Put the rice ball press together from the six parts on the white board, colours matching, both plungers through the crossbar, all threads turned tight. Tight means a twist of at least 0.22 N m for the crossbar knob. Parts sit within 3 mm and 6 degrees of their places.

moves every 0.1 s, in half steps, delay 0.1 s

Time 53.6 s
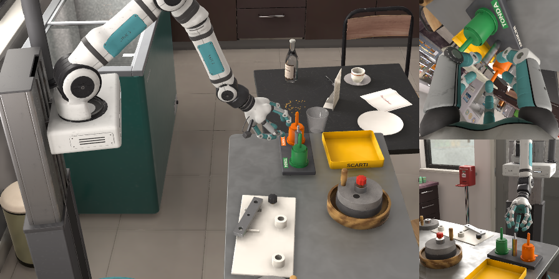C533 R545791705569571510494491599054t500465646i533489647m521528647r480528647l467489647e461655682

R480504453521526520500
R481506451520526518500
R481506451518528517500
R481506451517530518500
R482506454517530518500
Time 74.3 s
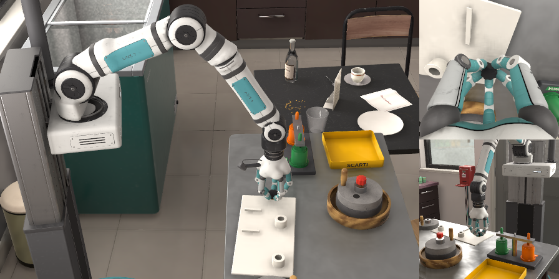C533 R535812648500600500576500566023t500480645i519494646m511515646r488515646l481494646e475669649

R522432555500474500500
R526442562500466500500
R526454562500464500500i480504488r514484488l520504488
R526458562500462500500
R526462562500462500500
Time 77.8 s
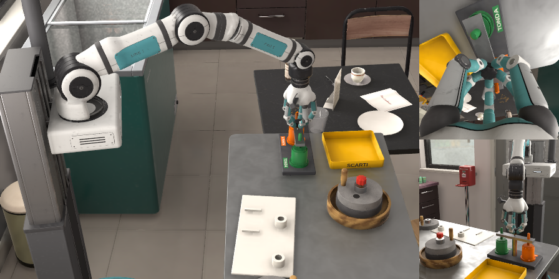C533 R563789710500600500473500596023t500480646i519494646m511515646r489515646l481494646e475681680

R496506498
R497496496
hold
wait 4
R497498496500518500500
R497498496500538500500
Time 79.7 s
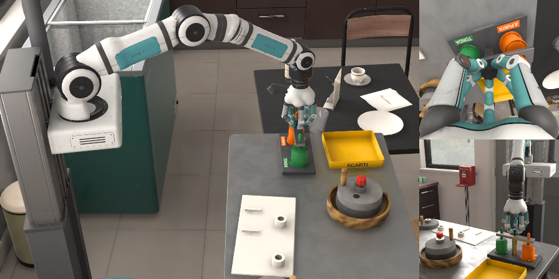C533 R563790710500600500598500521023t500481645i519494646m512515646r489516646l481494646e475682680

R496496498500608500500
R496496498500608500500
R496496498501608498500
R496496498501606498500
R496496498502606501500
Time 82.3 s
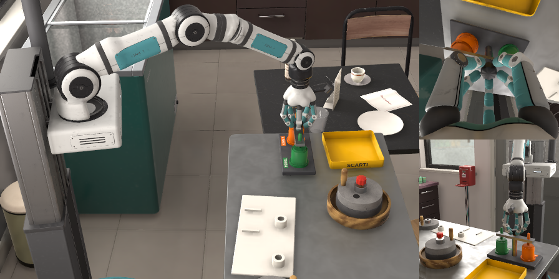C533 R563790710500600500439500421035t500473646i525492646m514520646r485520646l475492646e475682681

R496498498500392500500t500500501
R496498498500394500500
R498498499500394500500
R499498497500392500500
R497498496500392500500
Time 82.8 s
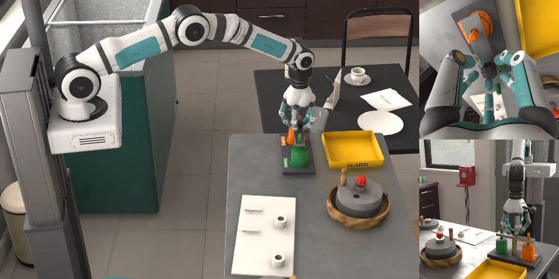C533 R563790710501600500533500405042t500471647i528491647m517524647r483523647l473491647e475682680

R497496496500392500500
R496496498500392500500
R498498499500392500500
R498498499500394500500
R497498496500394500500
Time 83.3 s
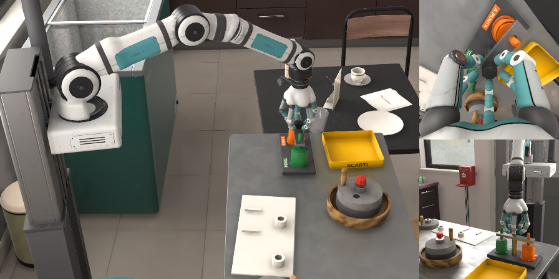C533 R563789710500600500597500476042t500471647i528491647m517524647r483523647l473491647e475682680

R497496496500392500500
R497498496500392500500
R498498499498392499500
R498498499498392499500
R498496499500392500500
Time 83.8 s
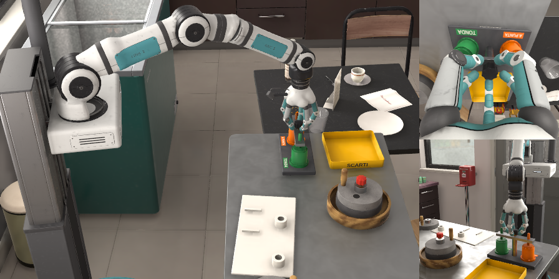C533 R563790710500600500574500568042t500471647i528491647m517524647r483523647l473491647e475682680

R497496496500394500500
R497498496500394500500
R496498498500392500500
R498498499500392500500
R498496499500392500500
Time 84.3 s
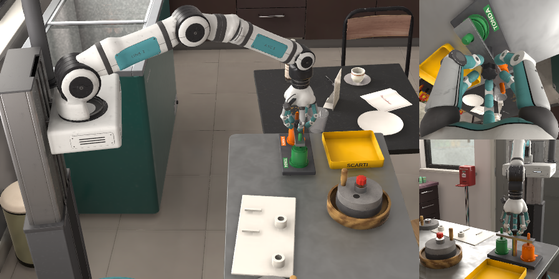C533 R563790710500600500484500599042t500471647i528491647m517524647r483523647l473491647e475682680

R496496498500392500500
R497498496500392500500
R497498496501394498500
R497498496501394498500
R498496499498392499500
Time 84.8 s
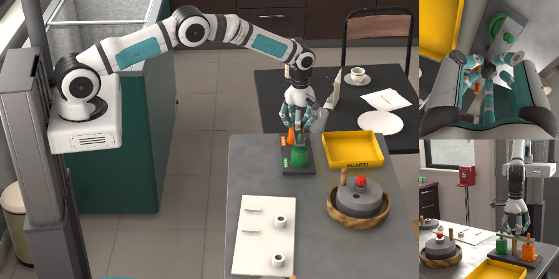C533 R563790710500600500409500541042t500471647i528491647m517524647r483523647l473491647e475682680

R498498499498420499500
R498498499500462500500
hold
hold
Rm499499500r501500500l500501500
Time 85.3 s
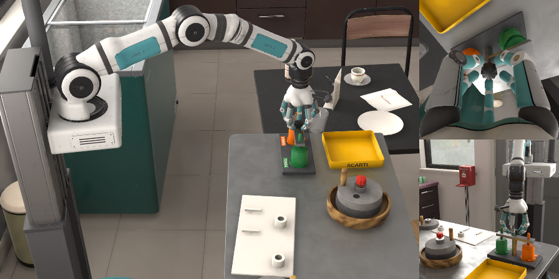C533 R563789710500600500401500485042t500471647i528491647m517524647r483523647l473491647e475682681

R497498496500502500500t500504500i496502500m497497500r503497500l504502500
R497498496500504500500t500505500i495502500m497496500r503496500l505502500
R496498498501508498500t500505500i495502500m497495500r503495500l505502500
R498498499501512498500t500505500i495502500m497495500r503495500l505502500
R498496499500522500500t500505500i495502500m497495500r503495500l505502500
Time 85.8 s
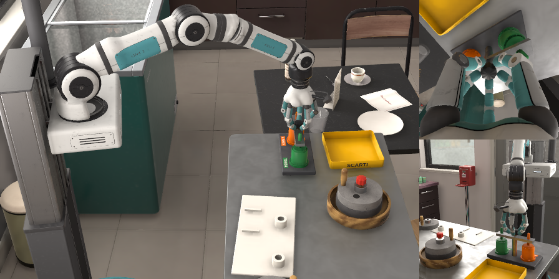C533 R563789710501600500401501490032t500476647i523492647m514519647r486519647l477493647e475682681

R497498496500536500500t500505500i495502500m496495500r504495500l505502500
R497498496500564500500t500501500i497501500m496495500r500500499l506502500
R497498496502590501500t500504498i494502497m496495497r504494496l506501497
R497500496502602501500t500510494i486505492m491488491r510487491l514504491
R497500496500604500500t500516491i479507487m487482486r514480487l522506486
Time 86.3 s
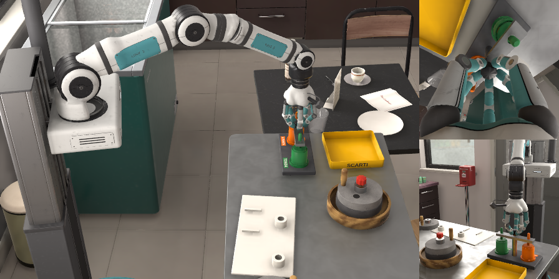C533 R563789710500600500410500544026t500479647i520493647m512516648r487517647l480494648e475682681

R499498497500606500500t500516491i478508486m486481485r515480486l523507485
R498496499500606500500i479508487
R497496496501606498500l522506486
R497496496501604498500
R497496496500604500500
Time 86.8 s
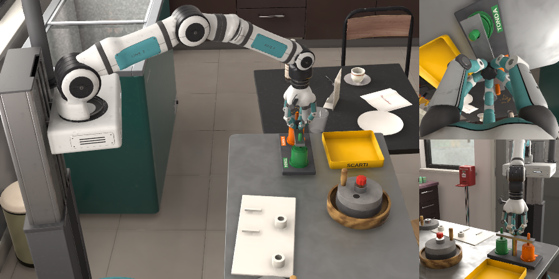C533 R563790710501600500485500599024t500481646i518493646m511515647r488516646l481495646e475682681

R497496496502606501500
R497496496502606501500
R497496496500606500500
R497496496500606500500
R497496496500604500500
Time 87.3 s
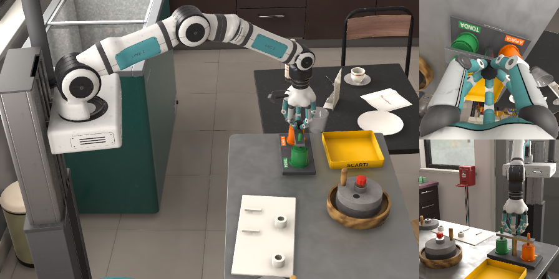C533 R563790711500600500573500568024t500481646i518493646m512515647r488517646l481495646e475682680

R497496496500604500500
R497496496500606500500
R497496496501606498500i480510487m486482486r513480487l522505487
R497496496501606498500
R497496496502604501500
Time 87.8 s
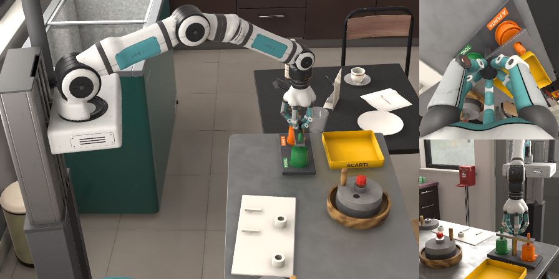C533 R563790711501600500598499479023t500480646i519493646m512515647r488516647l481495646e475682680

R497496496502604501500
R497496496500606500500
R497496496500606500500
R497496496500606500500
R497496496501606498500
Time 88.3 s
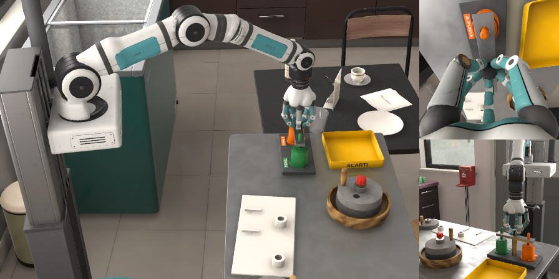C533 R563790710500600500538500407023t500480646i519494646m511515646r488516647l481494646e475682680

R497496496501604498500
R497496496500604500500
R497496496502606501500
R496496498500606500500r515482487
R496496498500604500500
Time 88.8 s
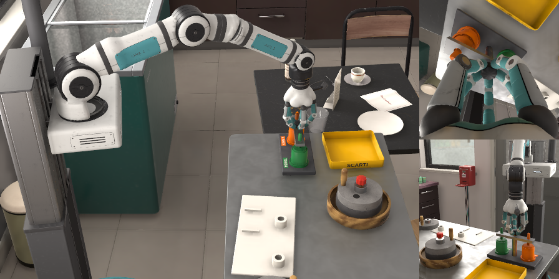C533 R563790710500600500445500417023t500480646i519494646m511515646r487516647l481494646e475682680

R496496498500578500500
R497496496501538498500
hold
hold
R497496496500498500500t500511494i485507491m490487491r510486491l516504491
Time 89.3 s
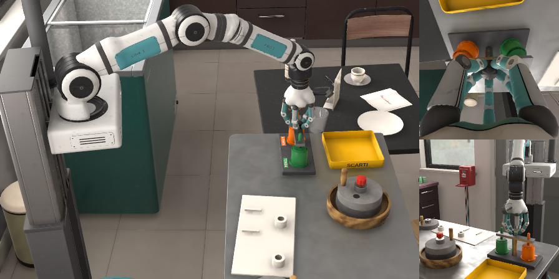C533 R563790710501600500414501449023t500480646i519494646m511515646r488516647l481494646e475681680

Rt500503499i496502498m497496498r503496498l505501498
R496496498500498500500t500499500i501500500m501500500r500501500l499500500
R496496498500496500500
R498498499500492500500m500501500r500501500
R499498497500482500500t500500499i500500499m500501499l500500499
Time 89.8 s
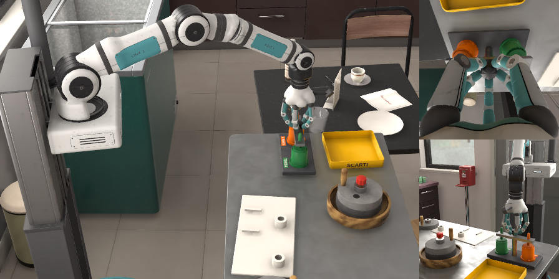C533 R563790710501600500415500447027t500478647i520493647m512517647r487518647l479493647e475682680

R497498496500448500500t500497499i503499499m502503499r498502499l497499499
R496498498500412500500t500492499i508498499m505507499r496506499l493497499
R496496498500396500500t500491500i507498500m505506500r496507499l493498500
R498496499500394500500t500495501r497504501
R499496497500392500500t500499501r499502501l498499501
